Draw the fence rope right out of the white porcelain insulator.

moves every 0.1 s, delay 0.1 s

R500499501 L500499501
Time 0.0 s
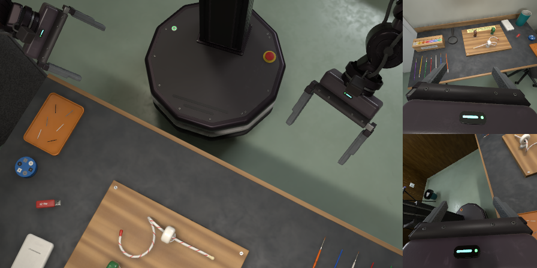C575 R443765365579558482454538420110e388692446 L556742309454564438425509565110e633644385

R500501501 L500501501
R500507501e500508499 L500506501e500509499
R501514502e500516499 L501514501e500516500
R501520502e501521499 L501520501e500522500
R500524501e502523497 L500524501e500526498
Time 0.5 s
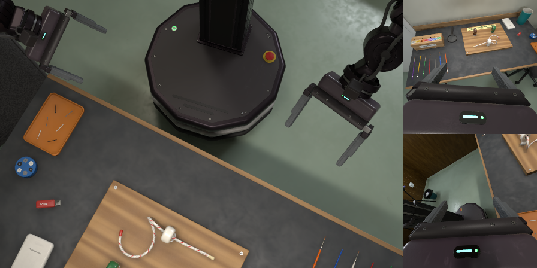C575 R443769365579558482454538420110e388695446 L556746309454564439425509565110e633648384

R500524501e501523497 L500524501e500525498
R500520501e500521499 L500520501e500522499
R500520501e500521499 L500520502e500522500
R500520501e500522499 L500520502e500522500
R500520501e501523499 L500520502e500523500
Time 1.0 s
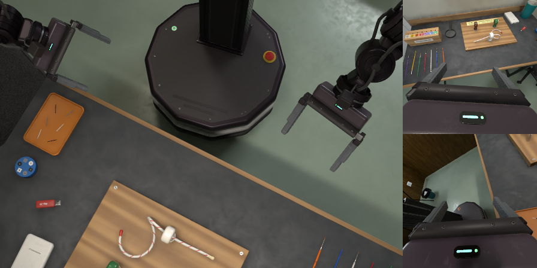C575 R443782365579558482454538420110e388707445 L556759309454564439425509565110e633661384

R500520501e501522499 L500520501e500523500
R501520501e500521499 L500519501e500522499
R500520501e500521499 L500520501e500522499
R500519501e500521499 L500519501e500521500
R500515501e499519500 L500515501e500518501
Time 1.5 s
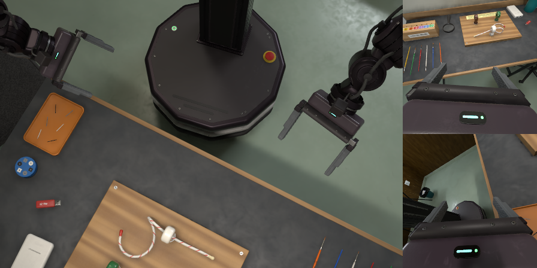C575 R443794365579558482454538420110e388719445 L556771309454564439425509565110e633672384

R500508501e499513501 L500508502e501511501
hold
L501499501
hold
hold
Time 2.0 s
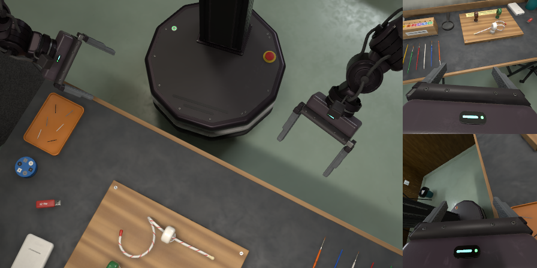C575 R443797365579558482454538420110e388724446 L556774310454564438425509565110e633677385

R503499492499501501496
R506497482498502502488
R510496470496504503500
R513495460495505504478
R515494453494506504500
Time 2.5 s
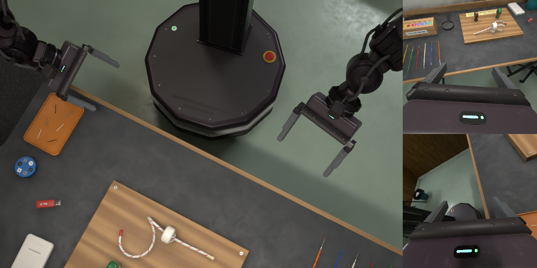C575 R447796354577560476449533421100e389727443 L556774309454564438425509565110e633677385

R515493450494507505485
R516493449494507505500
R516493449494507505490
R515493449494507505500
R515493449493506506490
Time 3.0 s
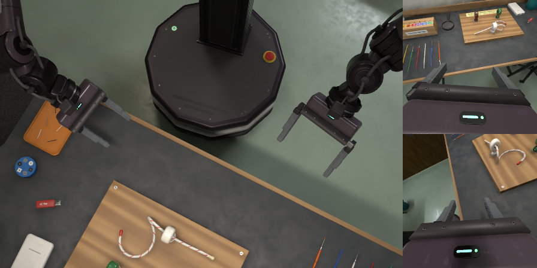C575 R455792326567563460437520425068e396735428 L556774309454564438425509565110e633677385

R516493449493506506500
R516493449494507505488
R516496450493508505500
R516498452493508506500
R516503459495505504500
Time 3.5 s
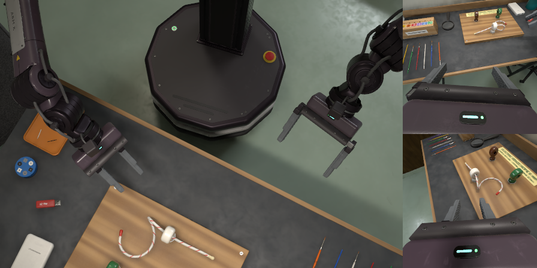C575 R466790294553563444426502433046e409739406 L556774309454564438425509565110e633677385

R516507467
R512509478499501501500
R508508488
R504505496
hold
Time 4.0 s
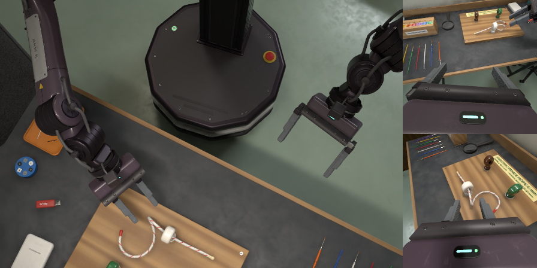C575 R472794282551563441425500434046e418738396 L556774309454564439425509565110e633677385

hold
hold
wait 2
R499499502
hold
hold
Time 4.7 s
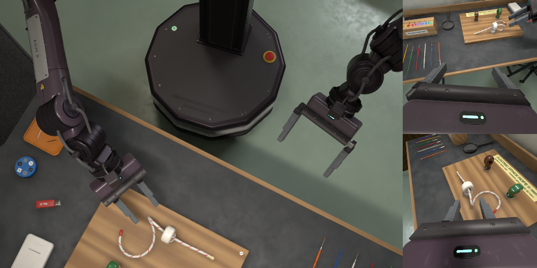C575 R472794282551563441424500435046e418738396 L556774309454564439425509565110e633677385

hold
R503504497500500500493
R507510493500500500487
R510513490
R510513490500500500482
R508511491
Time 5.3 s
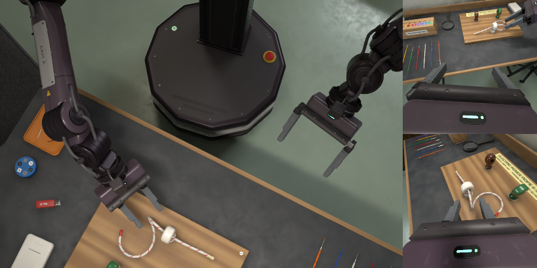C575 R475799278551563441425500434039e425737390 L556774309454564439425509565110e633677385

R506510493
R504505497
hold
hold
R499499502500500500472
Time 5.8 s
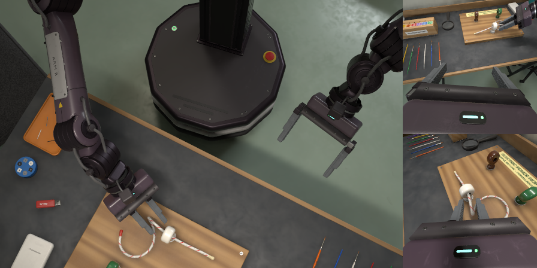C575 R478803275551563441424500434028e429737388 L556774309454564439425509565110e633677385

hold
hold
hold
hold
hold
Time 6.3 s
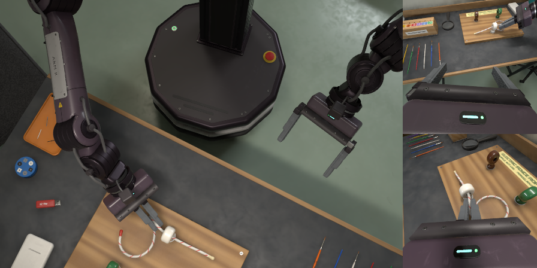C575 R478803275551563441425500434005e429737387 L556774309454564439425509565110e633677385

hold
hold
R493499504
R486499507
R478500511e489503509
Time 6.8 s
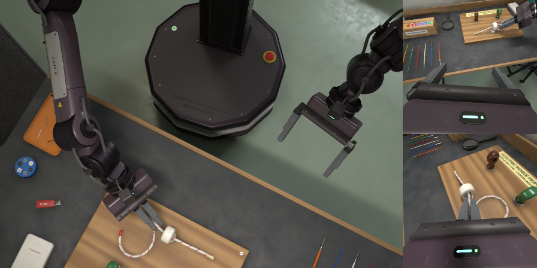C575 R477803276551563441425500434005e428737388 L556774309454564439425509565110e633677385

R473499514500500500500e486503511
R469500516e483501512
R467499516e482499512
R467500517501500500500e482498512
R466499516501500501500e483497511
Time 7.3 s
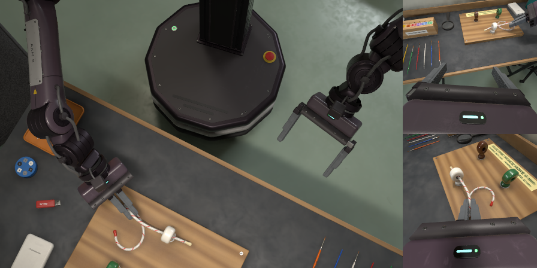C575 R462803283550563441424500435005e418738396 L556774309454564439425509565110e633677385

R466500516
R467501516
R470504516501500500500
R473506514
R476507512
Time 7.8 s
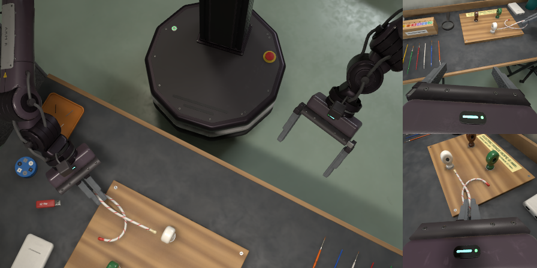C575 R444804291550565442424500435005e409736403 L556774309454564439425509565110e633677385

R480507511
R485506510
R489505507500500501500
hold
R498500502
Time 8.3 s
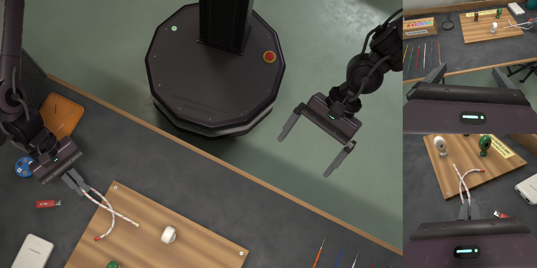C575 R434808296549565443424500435005e406736406 L556774309454564438425509565110e633677385

hold
hold
hold
hold
hold
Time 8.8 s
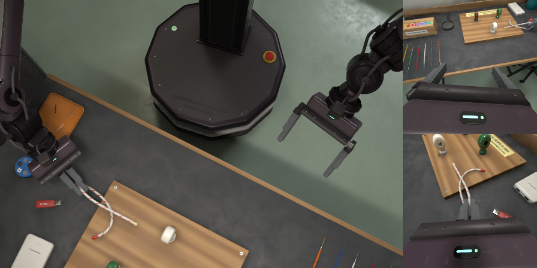C575 R433808296549565443424500435005e406736406 L556774309454564439425509565110e633677385

hold
hold
hold
hold
hold
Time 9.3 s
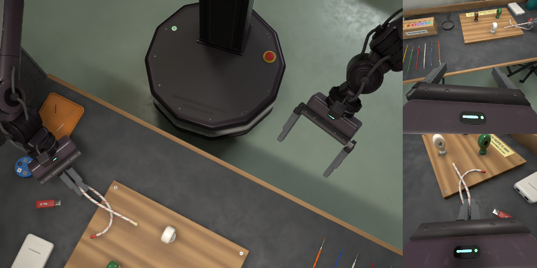C575 R433808296549565443424500435005e406736406 L556774309454564439425509565110e633677385

R500499501
R500499501500500500536
hold
hold
hold
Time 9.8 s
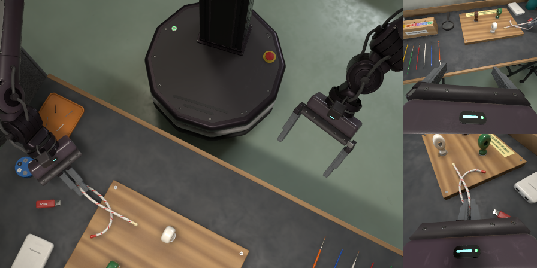C575 R433808296549566443424500435005e406736406 L556774309454564439425509565110e633677385

hold
hold
hold
hold
R499497502500500500504
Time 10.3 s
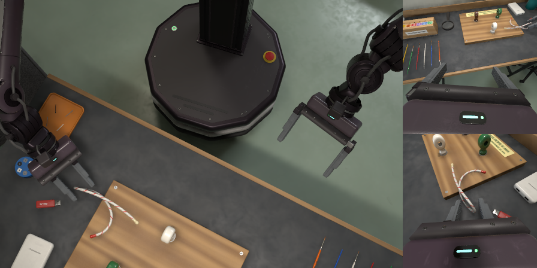C575 R433808296549566443424500435041e406736406 L556774309454564439425509565110e633677385

R497492505
R495486507500500500508
R493479510
R491473511500500499528
R491467512
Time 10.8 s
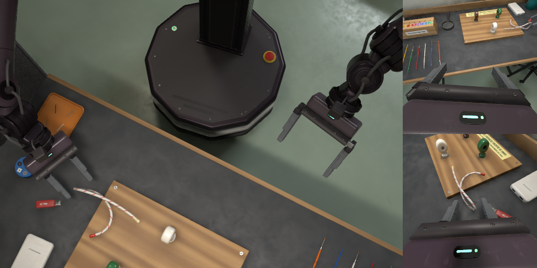C575 R431802298549566443424500435053e402734410 L556774309454564439425509565110e633677385

R491464512500499500535e488492512
R492466510e490492510
R494470509500500500515
R495477506
R497485504
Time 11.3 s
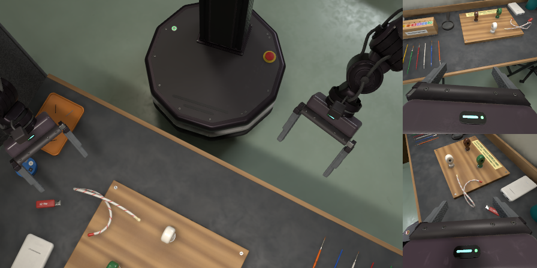C575 R427784304549566443424500435110e395729418 L556774309454564439425509565110e633677385

R499493503
R499498502
hold
R500499501
hold
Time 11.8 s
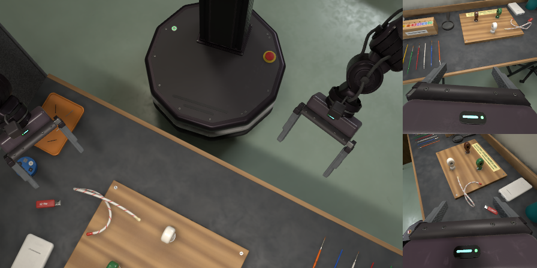C575 R426781305549566443424500435110e394728419 L556774309454564439425509565110e633677385

hold
R501499501
hold
hold
R500499501
hold
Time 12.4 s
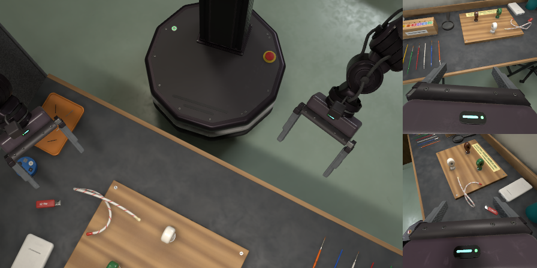C575 R426781304549566443424500435110e394728419 L556774309454564439425509565110e633677385

hold
hold
hold
hold
hold
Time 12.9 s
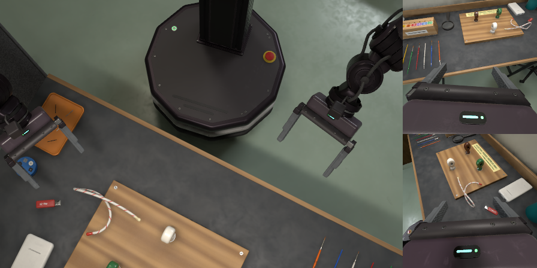C575 R426781304549566443424500435110e394728419 L556774309454564439425509565110e633677385

done
